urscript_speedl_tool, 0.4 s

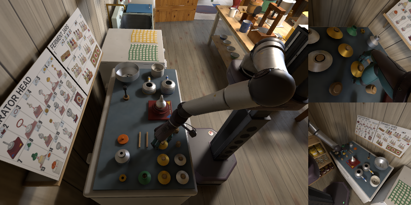R 74 769 362, -1 100 -1, -87 -1 -49, 56, tips 15 11 124, 24 81 125, 6 82 126, -9 40 65, -21 39 59. Base. Camera 801, 3 77 64, 100 -4 0

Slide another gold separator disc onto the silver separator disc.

speedl(in_tool([0.001, 0.000, -0.010, 0.00, 0.00, 0.00]), a=5)
rq_move(115)
set_thumb([0.000, 0.000, 0.000])
set_index([0.000, 0.000, 0.000])
set_middle([0.000, 0.000, 0.000])
set_ring([-0.002, 0.000, -0.002])
set_little([0.000, 0.000, 0.000])
set_base([0.000, 0.000, 0.000])
